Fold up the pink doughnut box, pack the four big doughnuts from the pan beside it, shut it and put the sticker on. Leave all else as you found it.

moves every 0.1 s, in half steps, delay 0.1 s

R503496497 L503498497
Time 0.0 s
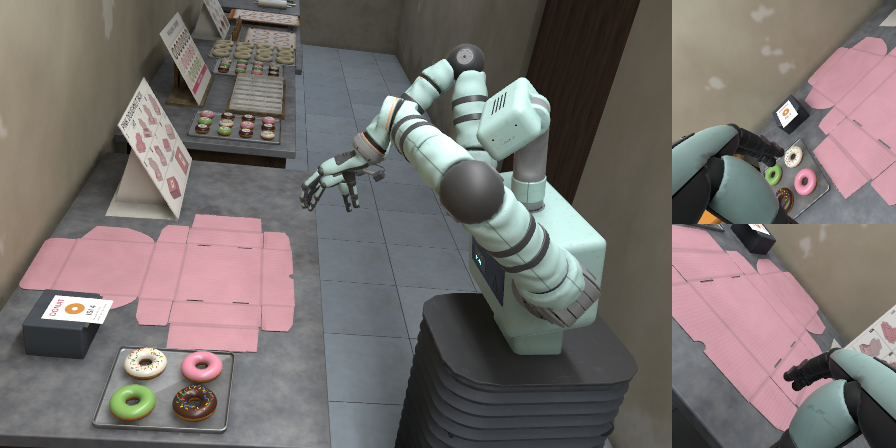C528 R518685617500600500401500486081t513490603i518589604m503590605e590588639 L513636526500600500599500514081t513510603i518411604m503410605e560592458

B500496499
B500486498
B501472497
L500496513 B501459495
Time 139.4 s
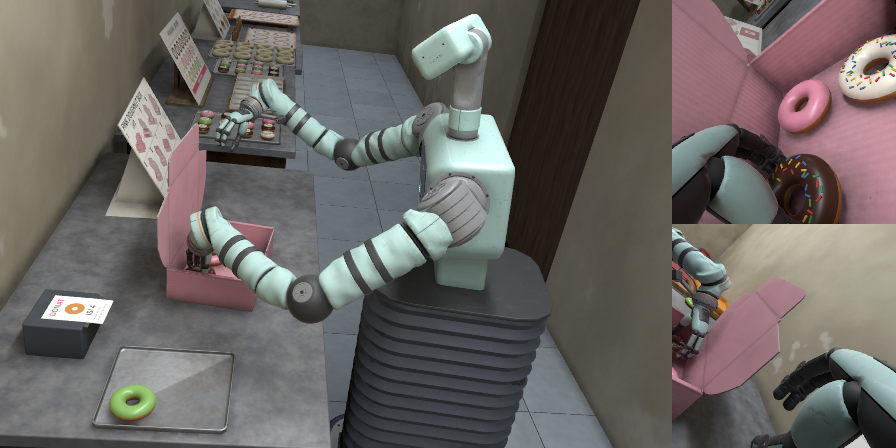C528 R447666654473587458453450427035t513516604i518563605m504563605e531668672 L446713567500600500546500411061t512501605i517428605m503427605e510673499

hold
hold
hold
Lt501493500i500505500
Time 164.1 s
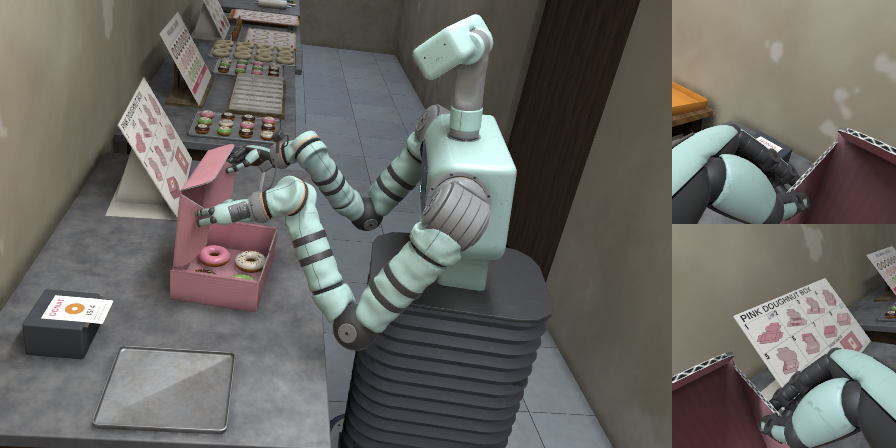C528 R454664611423549459453500588000t515532604i518546606m503544605e544695635 L450664550430549552560500580000t515469604i520454606m504457604e534695510

R530524480494498508500t498512495m501493497e528510534 L533522512505500506500e524512473
R534530485494496508500e537514539 L536528507506504508500
R534534488495494507500t496512496 L533532506508506506500t498486495i496517493m501503498
R530538489495494507500 L531534506508506506500
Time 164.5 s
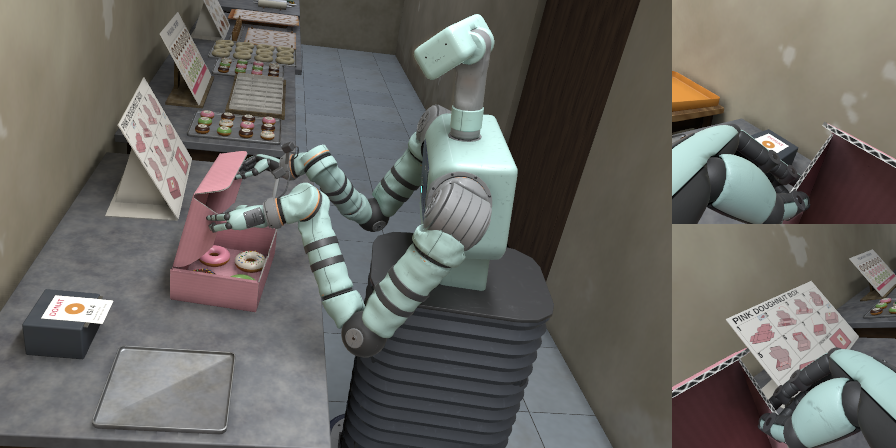C528 R461667608418543462457499590002t516532604i519549606m503545606e550697639 L457667551425543550556501583002t515469604i520453607m503456605e539697506

R528540490494494508500 L529536507506504508500
R526542491494494508500 L529538507506504508500i492518492m500502499
R526542491494494508500 L528538508506506508500
R524542491494496508500 L525540508506506508500t500485494i491519491e549510481
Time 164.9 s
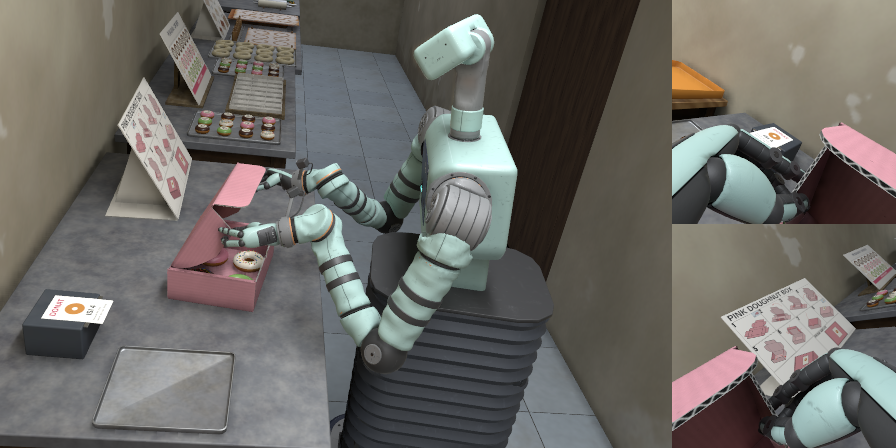C528 R468674608416536460457499590004t514531604i519549606m503546606e561700645 L463675551422535552555500583002t514470604i525453607m504457604e550701500

R521544491494496508500e550508508 L523542507505506506500e558512492
R517546496494494508500e558510499 L521544504505506506500t503485494e556508493
R517546499495494509500e557506500 L518544500506506508500e555506491
R515548503495494509500e552504504 L515546496506506508500e552502488
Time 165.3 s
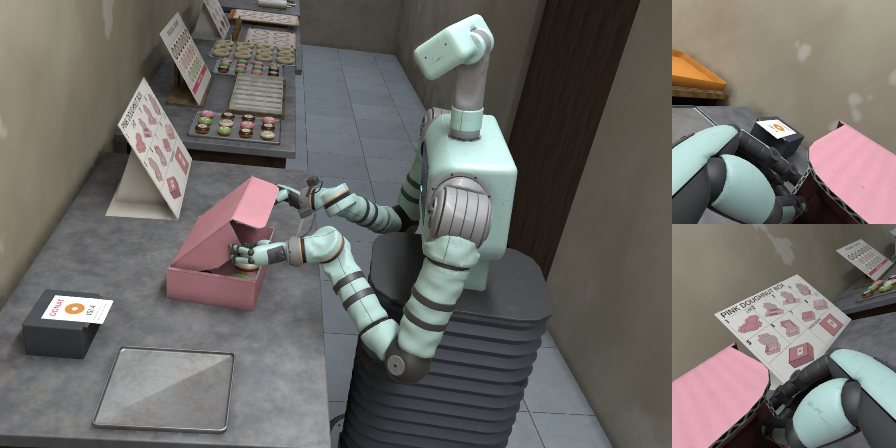C528 R472683608413527458457500590004t513530604i519548606m503546606e573703646 L468684550420527554556500583002t512470604i521454606m503456605e562703497

R513544503495492507500e545500505 L512544496504508507500e544500487
R507528499t502515495i498485494e527500504 L507528499
R502510499498496501500e508500504 L503510500
R500502497 L501502502502504499500t505484495i496517493
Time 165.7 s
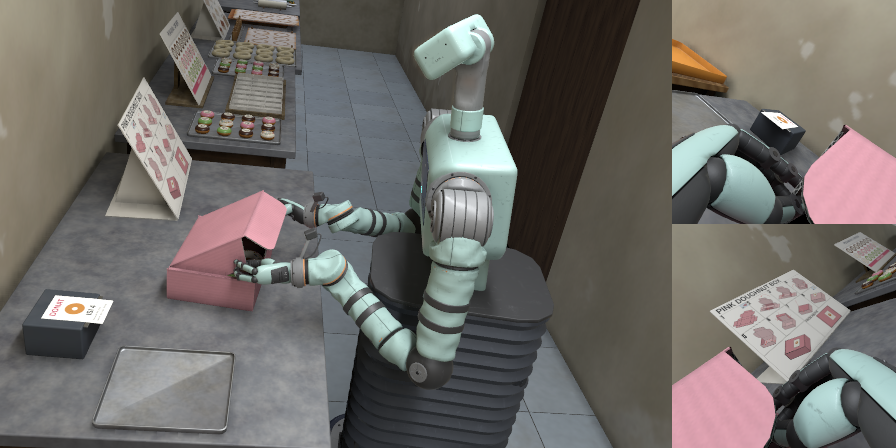C528 R475691609413521456455500589003t510530604i519547606m503546606e582703646 L471692549420521557558501581002t512470604i520456606m503456605e571703496

hold
Rt504515495
Rt503512496i499489495m501494497 L501500504499502498500t504488496i499512495
Rt501504499i499496499m500498499e502500499 L500498503t501496499i500504499m500501500e502500506
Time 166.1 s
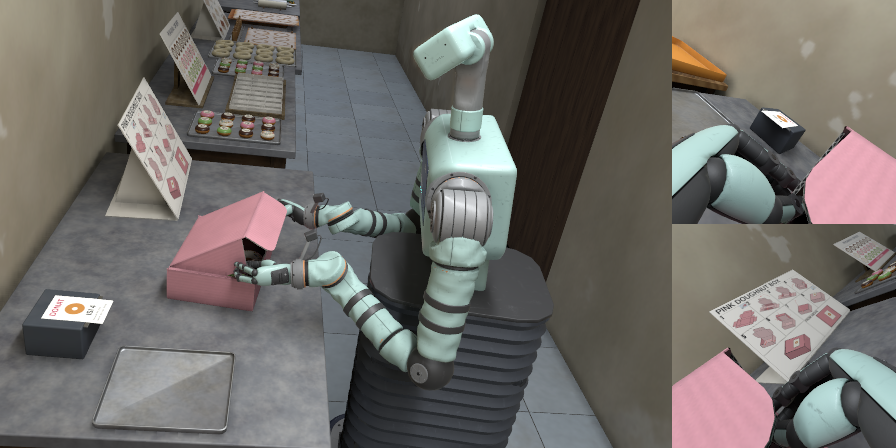C528 R475692609413520456455500589003t511530604i518546606m503546606e583703646 L471692549421520557559500581002t512470604i517456606m503456605e571703495

R500498497t500499500i500501500m500501500 Lt500501500i501499500m500499500e508502509
R500498497t499499500i500501500m500502500e502500496 L501498502t500501500i501499500m500498500
Rt500498500i500502500m500502500e500500497 Lt500502500i501496501m500498500
Rt500498500i500502500m500503500 Lt500502500i500496500m500497500
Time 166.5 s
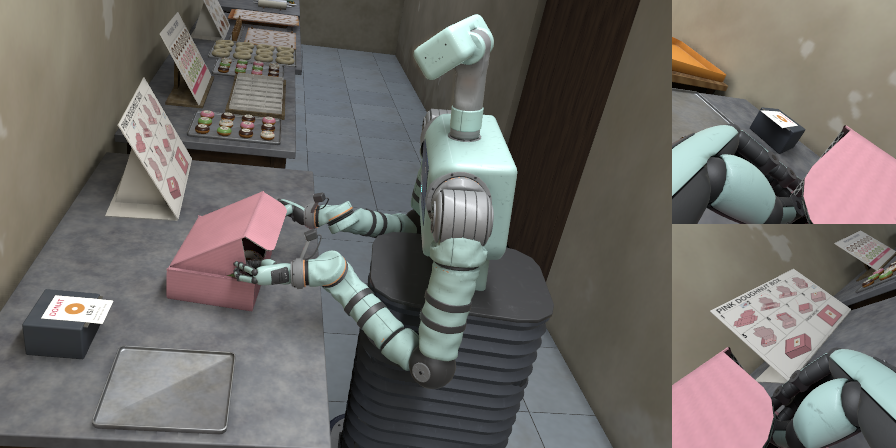C528 R475692609413521455454500589007t511528605i519548606m503547606e584703645 L471692549421521557559500581005t512472605i518455606m503455605e572704497

Rt500495500i500506500m500507500 Lt500505499i500492499m500493500
Rt501490500i500513499m500512500 Lt500510500i500485497m500488500
Rt501486500i500516498m500512500 Lt501515500i500480496m500488500
Rt501483500i498521497m500516500 Lt501518500i500478497m500486500
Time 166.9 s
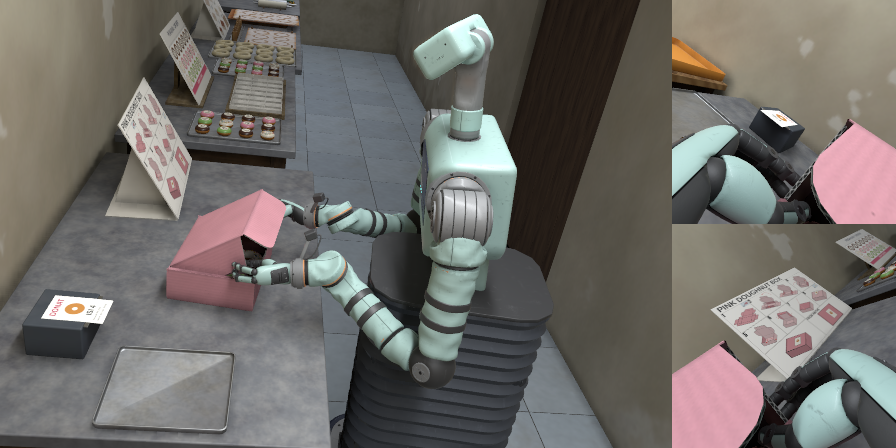C528 R475692608413521455454500589019t511524605i519555606m503554606e583703645 L471692549421521558559500581017t512477604i518448606m503448605e572704497

Rt501484499i499515499m500515499 Lt501516500i500484500m500483500
Rt501490499i499508500m500512499 Lt500509500i500492501m500486500
Ri500501501 Lt500503500
hold
